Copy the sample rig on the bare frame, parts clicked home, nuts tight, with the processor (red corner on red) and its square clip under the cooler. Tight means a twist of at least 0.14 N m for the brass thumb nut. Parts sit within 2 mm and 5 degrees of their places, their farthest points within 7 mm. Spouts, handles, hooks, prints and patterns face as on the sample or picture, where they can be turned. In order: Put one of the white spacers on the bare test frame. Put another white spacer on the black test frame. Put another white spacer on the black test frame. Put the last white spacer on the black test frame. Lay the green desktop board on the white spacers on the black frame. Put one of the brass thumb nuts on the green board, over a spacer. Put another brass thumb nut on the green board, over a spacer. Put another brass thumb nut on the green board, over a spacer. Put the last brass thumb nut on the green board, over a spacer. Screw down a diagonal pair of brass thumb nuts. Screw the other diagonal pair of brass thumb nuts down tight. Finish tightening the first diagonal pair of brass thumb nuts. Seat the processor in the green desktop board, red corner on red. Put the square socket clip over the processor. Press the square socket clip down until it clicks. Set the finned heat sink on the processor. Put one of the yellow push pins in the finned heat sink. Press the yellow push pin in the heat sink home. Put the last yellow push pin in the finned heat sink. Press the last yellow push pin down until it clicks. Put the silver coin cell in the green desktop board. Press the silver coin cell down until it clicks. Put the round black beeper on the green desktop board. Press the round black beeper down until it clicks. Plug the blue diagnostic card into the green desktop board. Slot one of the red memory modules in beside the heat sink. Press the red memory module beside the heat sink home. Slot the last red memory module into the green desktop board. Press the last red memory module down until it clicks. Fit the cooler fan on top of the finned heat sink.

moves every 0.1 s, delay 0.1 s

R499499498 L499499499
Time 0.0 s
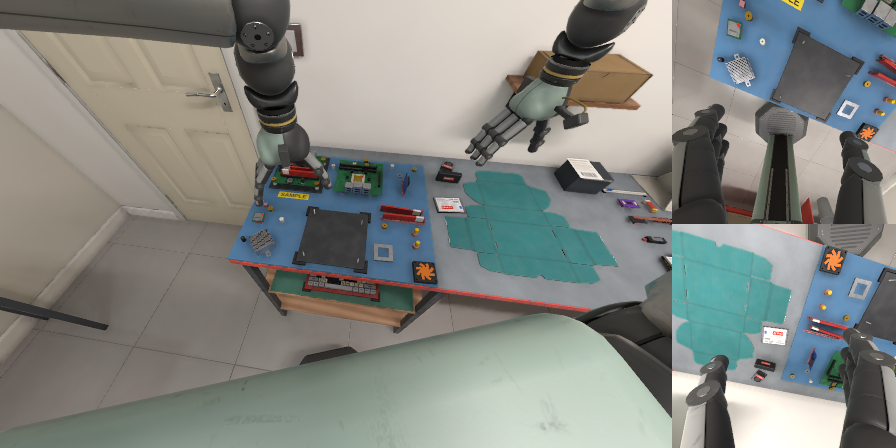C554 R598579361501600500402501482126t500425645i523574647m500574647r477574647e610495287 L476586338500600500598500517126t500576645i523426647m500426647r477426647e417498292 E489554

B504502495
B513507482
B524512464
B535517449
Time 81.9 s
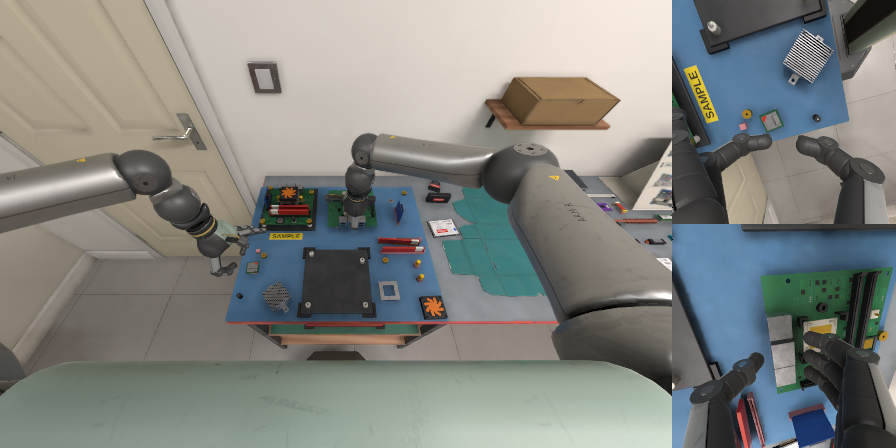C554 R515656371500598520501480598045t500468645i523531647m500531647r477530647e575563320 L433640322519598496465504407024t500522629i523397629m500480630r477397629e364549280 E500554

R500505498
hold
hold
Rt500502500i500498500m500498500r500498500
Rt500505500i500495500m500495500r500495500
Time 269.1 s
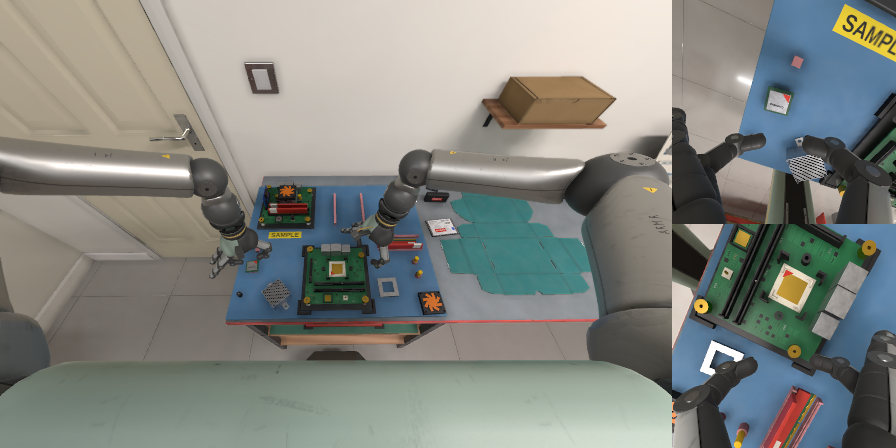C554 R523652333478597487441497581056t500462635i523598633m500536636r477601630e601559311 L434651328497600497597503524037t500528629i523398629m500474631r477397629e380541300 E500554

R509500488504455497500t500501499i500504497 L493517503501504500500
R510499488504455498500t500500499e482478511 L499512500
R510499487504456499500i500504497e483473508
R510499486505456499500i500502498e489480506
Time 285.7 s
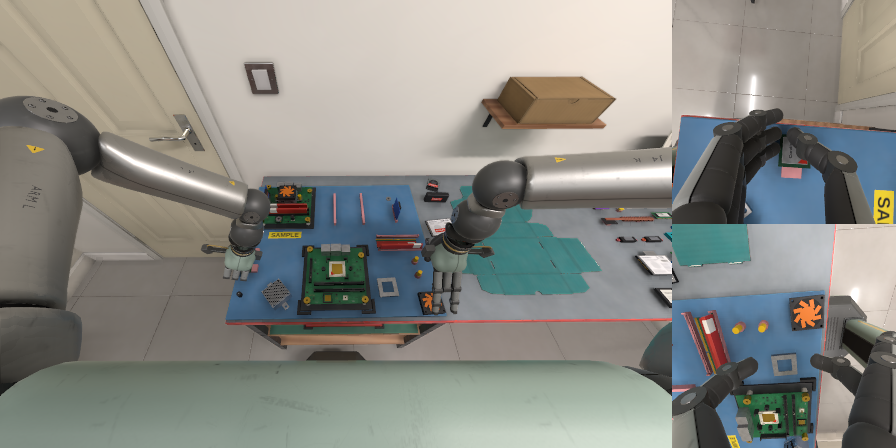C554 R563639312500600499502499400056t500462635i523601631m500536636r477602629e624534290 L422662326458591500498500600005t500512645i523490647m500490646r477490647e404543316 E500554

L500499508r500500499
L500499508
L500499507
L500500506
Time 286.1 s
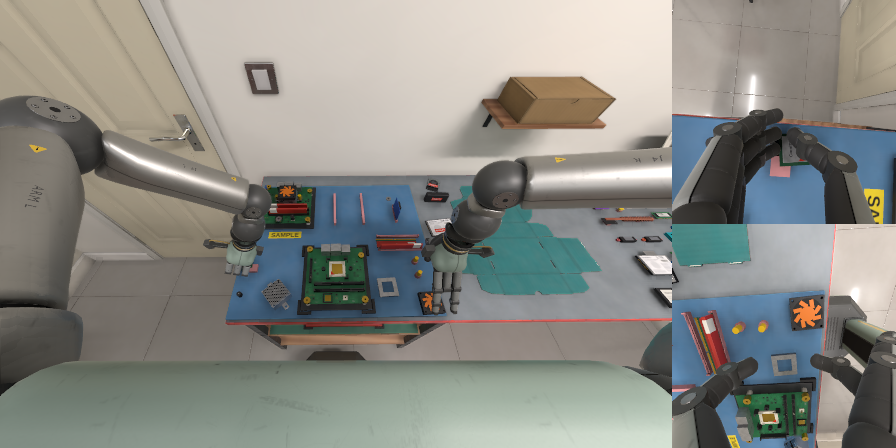C554 R563639312500600499502499400056t500462635i523601631m500536636r477602629e624534290 L422662330459591500499500600005t500512645i523490647m500490646r477490646e405543316 E500554

hold
hold
L499499499
hold
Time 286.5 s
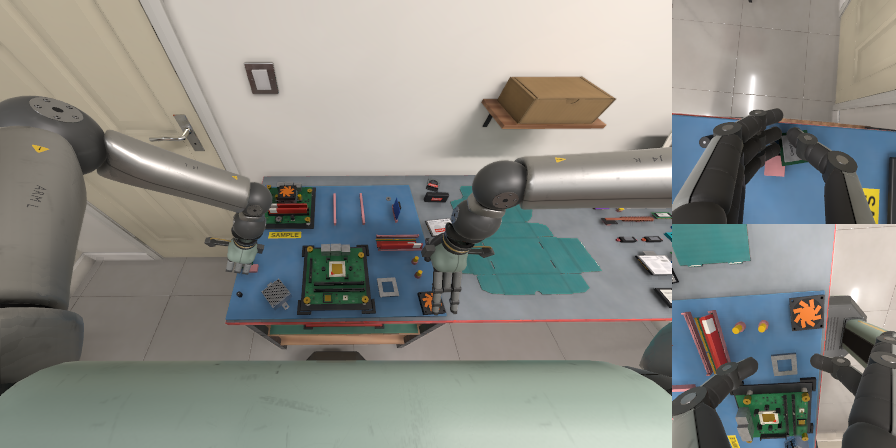C554 R563639312500600499502499400056t500462635i523601631m500536636r477602629e624534290 L422662331459591500499500600005t500512645i523490647m500490646r477490646e405543317 E500554

hold
hold
L499499501
L499499504
L499499505
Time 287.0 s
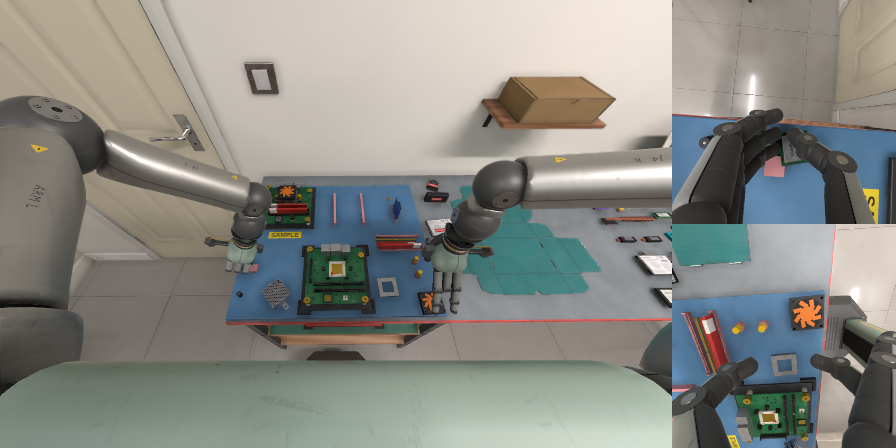C554 R563639312500600499502499400056t500462635i523601631m500536636r477602629e624534290 L422662331459591500499500600005t500512645i523490647m500490646r477490646e405543317 E500554

L499500504
L499500502
hold
hold
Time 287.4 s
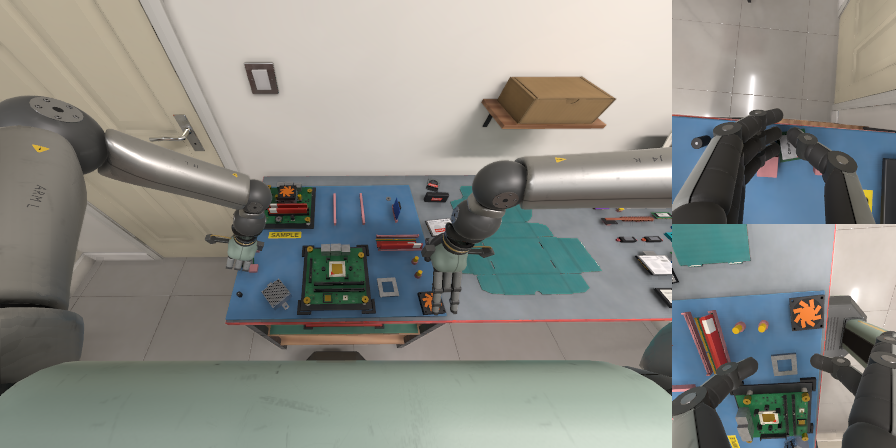C554 R563639312500600499502499400056t500462635i523601631m500536636r477602629e624534290 L422662333459591500499500600005t500512645i523490647m500490646r477490646e405543317 E500554

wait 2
L499495498
L499490498
L499486498
L499483498
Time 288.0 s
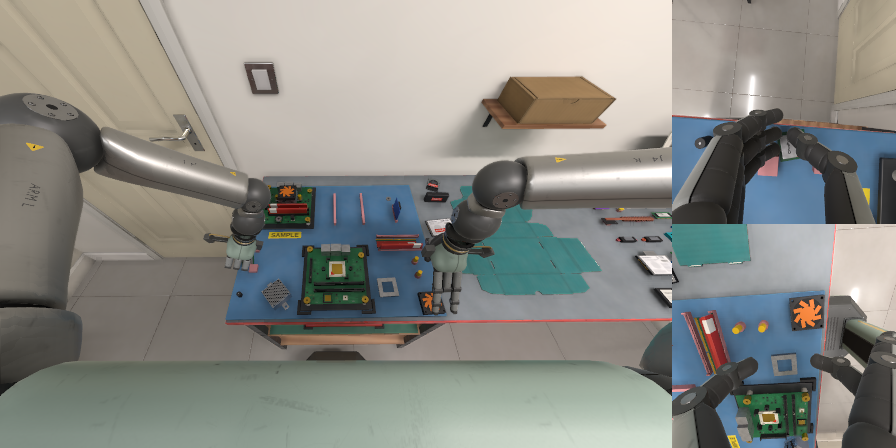C554 R563639312500600499502499400056t500462635i523601631m500536636r477602629e624534290 L422660333459591500499500600005t500512645i523490647m500490646r477490646e405541316 E500554

L499479499
L500478499
L500482499e501486498
L500489499e502491499
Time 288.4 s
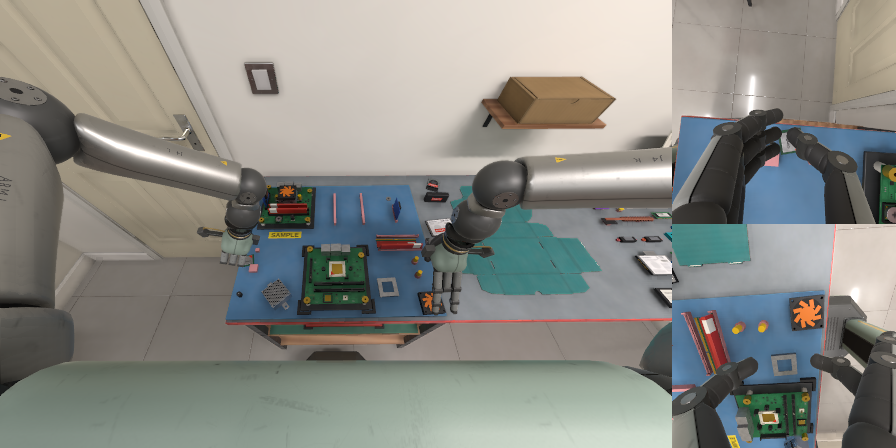C554 R563639312500600499502499400056t500462635i523601631m500536636r477602629e624534290 L422652333459591500499500600005t500512645i523490647m500490646r477490646e402536314 E500554

L500494499
hold
hold
hold
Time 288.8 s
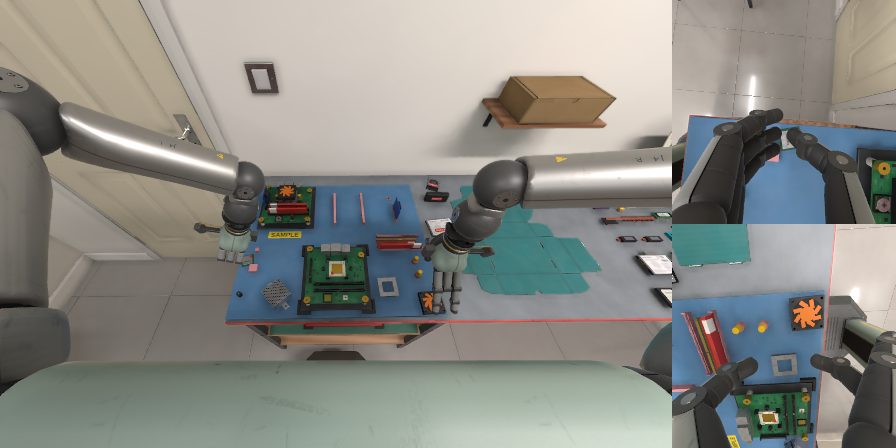C554 R563639312500600499502499400056t500462635i523601631m500536636r477602629e624534290 L422648333459591500499500600005t500512645i523490647m500490646r477490646e402533314 E500554

hold
Lt500503501i500495502m500496501r500495502
Lt500516505i500476506m500482505r500479505
Lt500537508i500446503m500463506r500439501
Lt500550503i500428491m500449501r500419486
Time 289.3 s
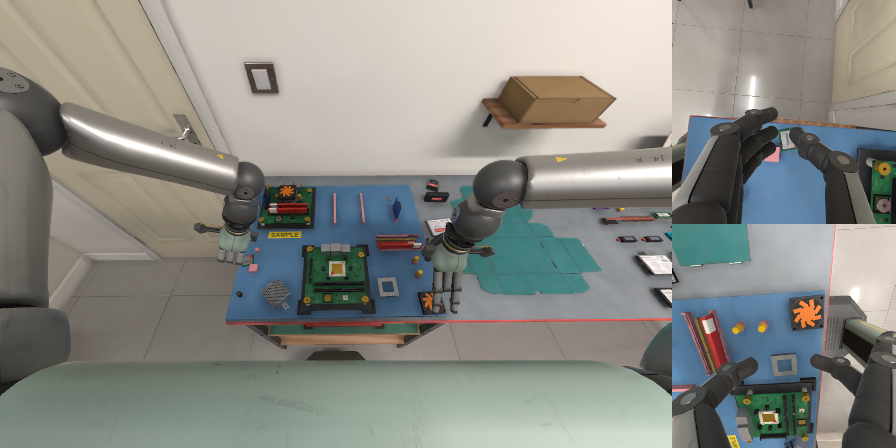C554 R563639312500600499502499400056t500462635i523601631m500536636r477602629e624534290 L422649333459591500499500600021t500519647i523477651m500481649r477479650e402533314 E500554

Lt500545499i500438483m500452496r500431479
Lt500533494i500461483
Li500482489r500484488
Lt500513495i500487491m500494498r500492494
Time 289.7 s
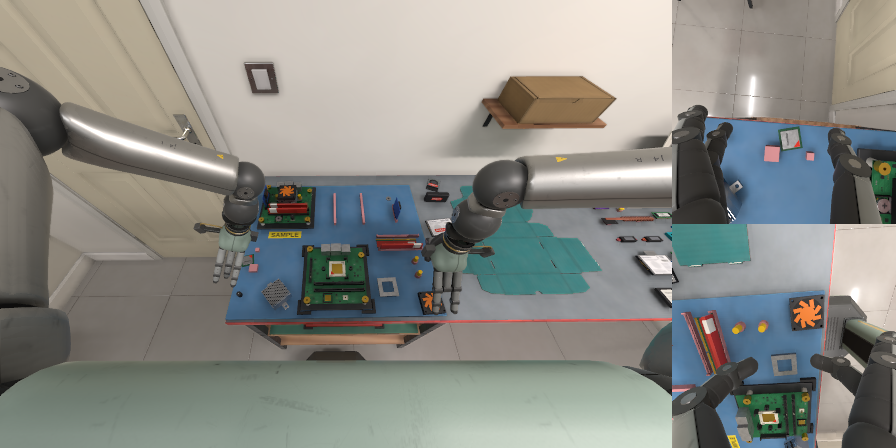C554 R563639312500600499502499400056t500462635i523601631m500536636r477602629e624534290 L422649333459591500499500600120t500566649i523409638m500429648r477403634e402533314 E500554

Lt500509496i500490492
L500498499500502500500t500501497m500502499
L501496500500504499500t500495499m500507500
L501495501500510497500t500491499m500510499
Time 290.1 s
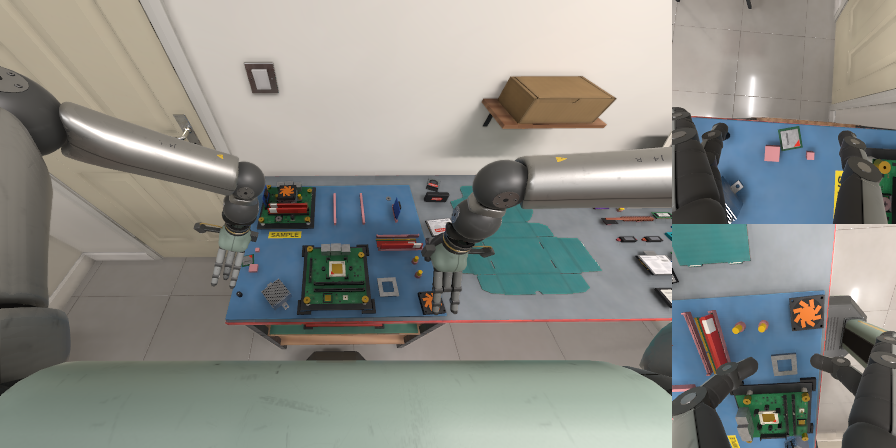C554 R563639312500600499502499400056t500462635i523601631m500536636r477602629e624534290 L422648333459591500501500600126t500573646i523399631m500428647r477399630e402533314 E500554

L501497501499521493500t500490499m500510499
L500499501497530490500t500490499m500510499e467500481
L501499501495535489500t500492500m500510500e456511474
L501500501494539489500t500493500m500511500e453518469
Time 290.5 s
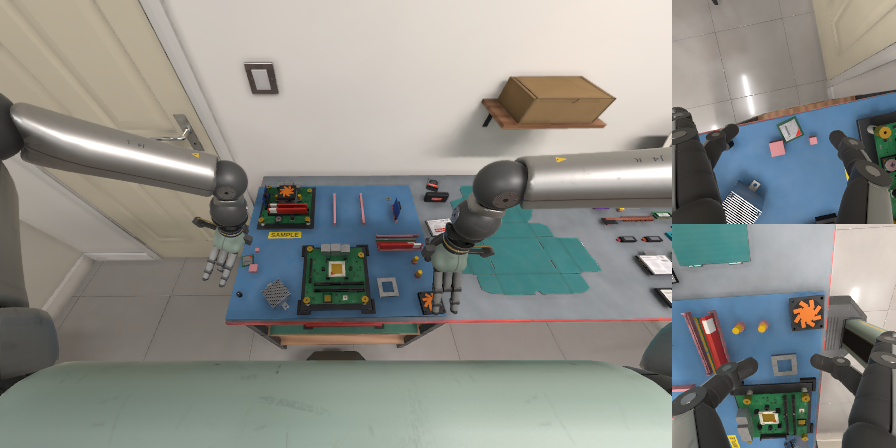C554 R563639312500600499502499400056t500462635i523601631m500536636r477602629e624534290 L422647334470595510534501594103t500562645i523399631m500441646r477399631e394531309 E500554

L500500502493540490500t500494500m500511500e460520470
L501500503491540491500t500494500m500512498e471519476
L502502503489539492500t500493500m500512494
L502506503489536494500t500492500m500512490
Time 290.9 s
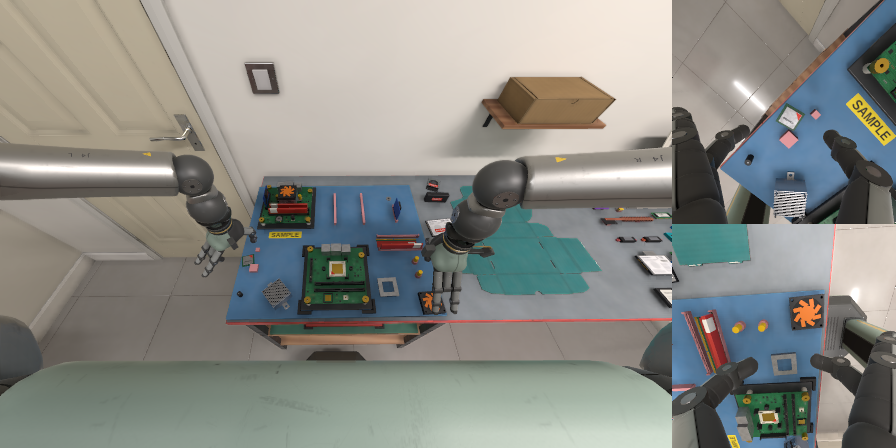C554 R563639312500600500502500400056t500462635i523601631m500536636r477602629e624534290 L424648336490599509581502559083t500555645i523399631m500455645r477399631e378539297 E500554

L502510503491531496500t500491500m500511486
L502517502494521498500t500491497m500510490e506514508
L501523500498509499500t500491494m500509494e504520506
L500522499t500491491m500503498e503520504
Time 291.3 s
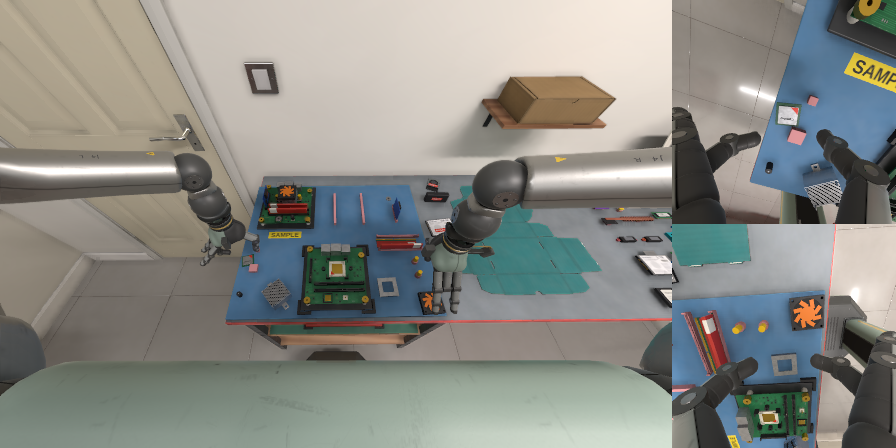C554 R563639312500600499502499400056t500462635i523601631m500536636r477602629e624534290 L424654337497600500597503524059t500546644i523399631m500469632r477399631e377542297 E500554

L500515498t500491488m500503499
L500508498500500500500t500490488
Lt500490492
Lt500497500i500499499m500503499r500499499
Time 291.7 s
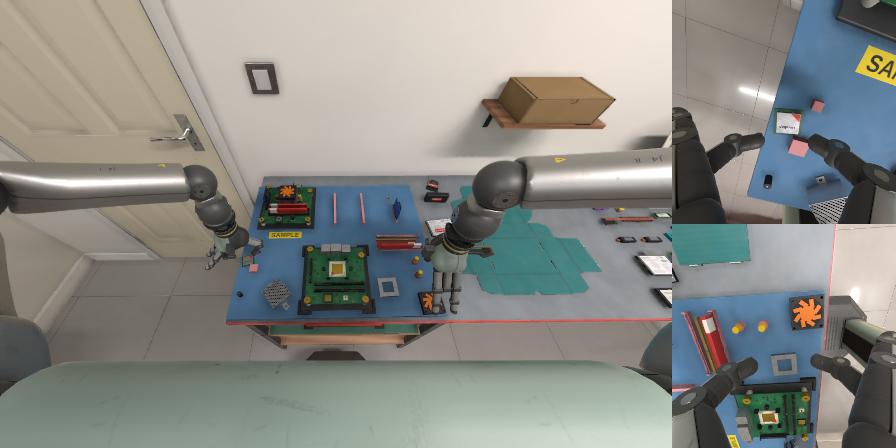C554 R563639312500600499502499400056t500462635i523601631m500536636r477602629e624534290 L425660337497600500597503523043t500533631i523399631m500473631r477399631e378548298 E500554

Lt500503505i500501501m500505499r500501501
Lt500504501i500498498m500501500r500498498
R500499499 Lt500499498m500499501r500498498
Lt500497496
hold
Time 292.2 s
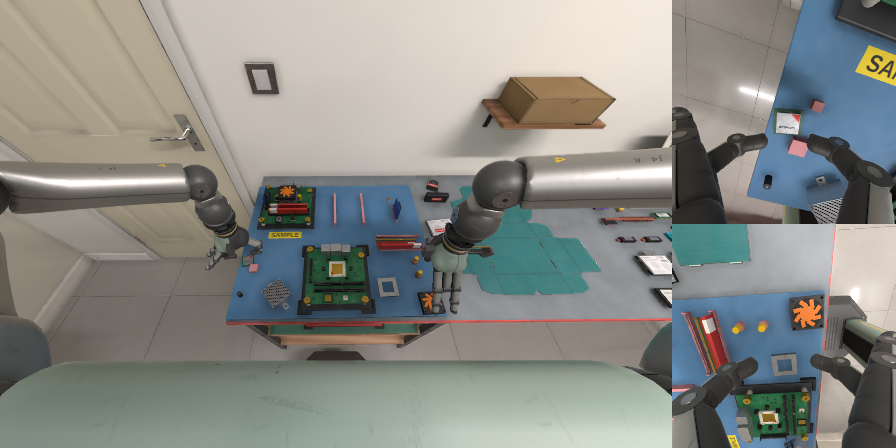C554 R563639312500600499502499400056t500462635i523601631m500536636r477602629e624534290 L425660337497600500597503523040t500533631i523400631m500475631r477400631e378548298 E500554

Lt500498499m500499500
Lt500497500i500497497r500497497
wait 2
Lr500496497
hold
Lr500497497
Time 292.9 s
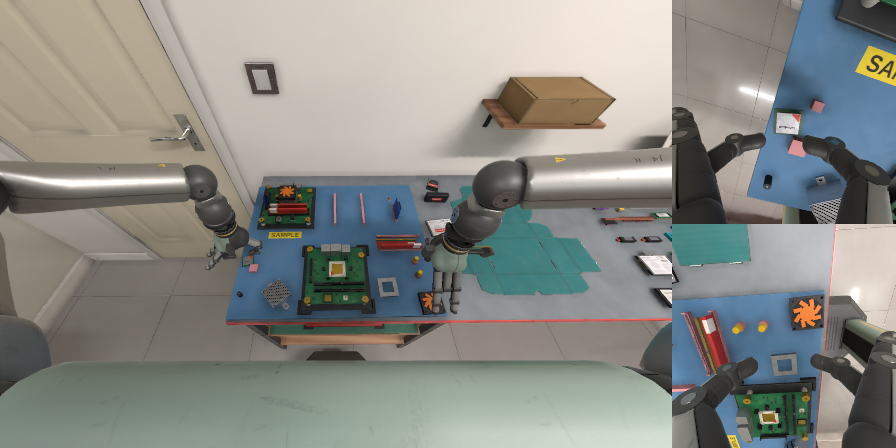C554 R563639312500600499502499400056t500462635i523601631m500536636r477602629e624534290 L424660337497600500597503523038t500529629i523400631m500474631r477399630e378548298 E500554

Lr500499499
hold
L500502500
L501508501501499500500
L501513501
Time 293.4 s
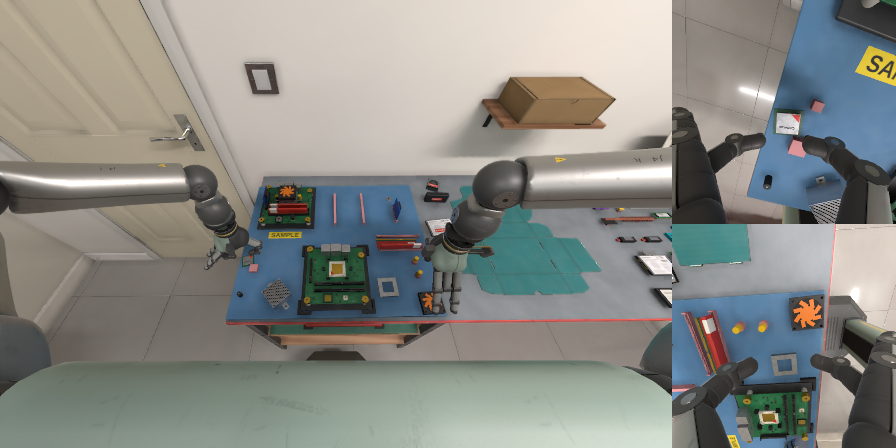C554 R563639312500600499502499400056t500462635i523601631m500536636r477602629e624534290 L424661337497600500597503523037t500528629i523400631m500474631r477397629e378549299 E500554

L501517501
L500516500
L500512499
L500507499
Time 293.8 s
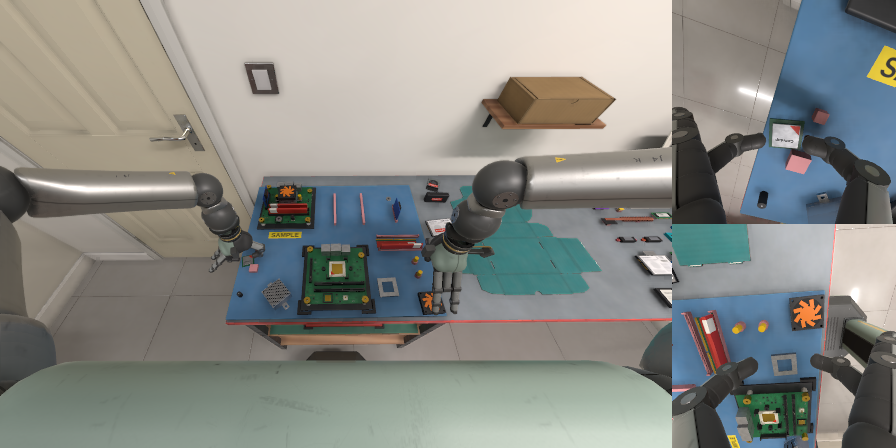C554 R563639312500600499502499400056t500462635i523601631m500536636r477602629e624534290 L425667337497600500597503524037t500528629i523400631m500474631r477397629e380552300 E500554

L500503499
hold
hold
L500501499
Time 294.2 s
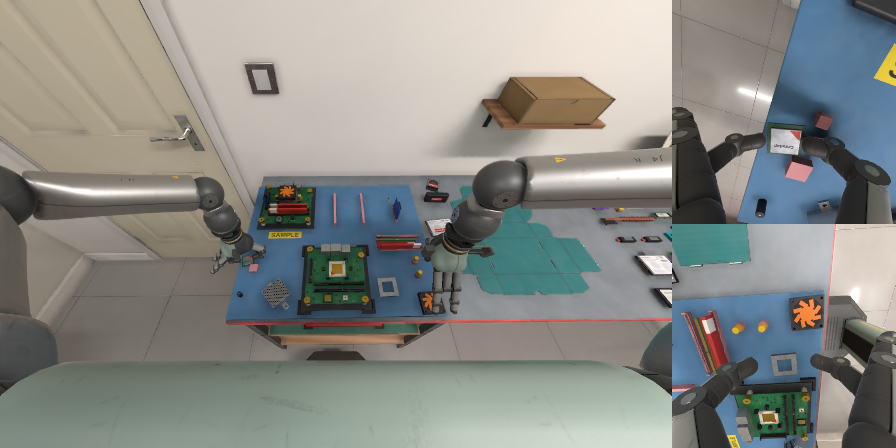C554 R563639312500600499502499400056t500462635i523601631m500536636r477602629e624534290 L425669338497600501597503524037t500528628i523400631m500473631r477397629e380553300 E500554

L500502499
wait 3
L499500499t500502502
L500498499
hold
L502500500t500502502
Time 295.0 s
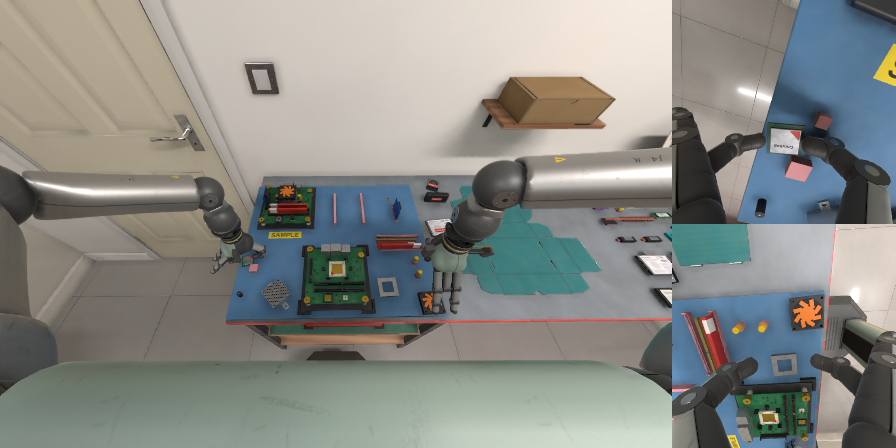C554 R563639312500600499502499400056t500462635i523601631m500536636r477602629e624534290 L425669338497600501597503524037t500528629i523400631m500473631r477397629e380553300 E500554

Lt500501500
L501501499t500501500
hold
Lt500501500
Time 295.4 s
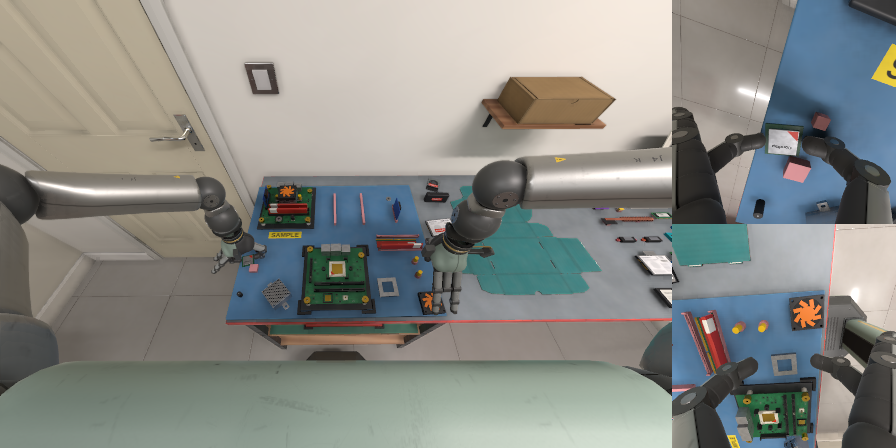C554 R563639312500600499502499400056t500462635i523601631m500536636r477602629e624534290 L425669338497600501597503524037t500528629i523400631m500473631r477397629e380554301 E500554

Lt500500501
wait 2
Lt500499501i500498498m500502500
Lt500496501m500505500
Lt500496500m500505500
Lt500496500m500500499
Lt500500499m500503498r500501501
